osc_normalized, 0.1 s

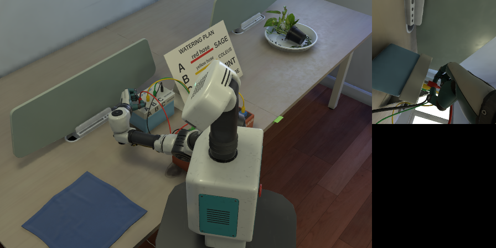R 416 -651 156, -58 -77 -27, 78 -62 10, 4, tips 18 31 105, 19 56 108, 6 45 63, -10 43 56, -22 41 51. Base. Camera -52 689 1296, 15 -72 -68, -98 -20 0

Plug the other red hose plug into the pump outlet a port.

[-0.001, 0.002, -0.011, 0.000, 0.000, 0.000, 1.00, 0.000, 0.000, 0.000, 0.000, 0.000, 0.000, 0.000, 0.000, 0.000, 0.000, 0.000, 0.000, 0.000, 0.000, 0.000, 0.000, 0.000, 0.000]
